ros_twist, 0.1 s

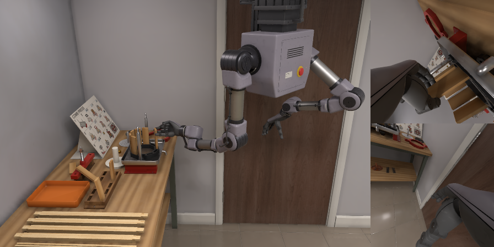R 162 -270 90, -9 14 -99, 100 2 -9, 96, tips 15 -12 123, 26 105 124, 5 106 125, -16 106 122, -40 102 103. L 536 287 159, 45 89 -1, -89 45 0, 30, tips 14 -23 124, 22 -68 125, 5 -68 125, -12 -42 56, -28 -40 52. Base. Camera -770 1191 815, 71 -61 -36, -66 -75 -3

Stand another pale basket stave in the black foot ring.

right_twist: {linear: {x: 0.000, y: 0.000, z: 0.000}, angular: {x: 0.00, y: 0.00, z: 0.00}}
right_gripper: {position: 0.096}
right_thumb: {thumb_x: 0.000, thumb_y: 0.000, thumb_z: 0.000}
right_index: {index_x: 0.000, index_y: 0.000, index_z: 0.000}
right_middle: {middle_x: 0.000, middle_y: 0.000, middle_z: 0.000}
right_ring: {ring_x: 0.000, ring_y: 0.000, ring_z: 0.000}
right_little: {little_x: 0.000, little_y: 0.000, little_z: 0.000}
left_twist: {linear: {x: 0.005, y: -0.002, z: -0.022}, angular: {x: 0.00, y: 0.00, z: 0.00}}
left_gripper: {position: 0.015}
left_thumb: {thumb_x: 0.000, thumb_y: 0.000, thumb_z: 0.000}
left_index: {index_x: 0.000, index_y: 0.000, index_z: 0.000}
left_middle: {middle_x: 0.000, middle_y: 0.000, middle_z: 0.000}
left_ring: {ring_x: 0.000, ring_y: 0.000, ring_z: 0.000}
left_little: {little_x: 0.000, little_y: 0.000, little_z: 0.000}
cmd_vel: {linear: {x: 0.000, y: 0.000}, angular: {z: 0.00}}
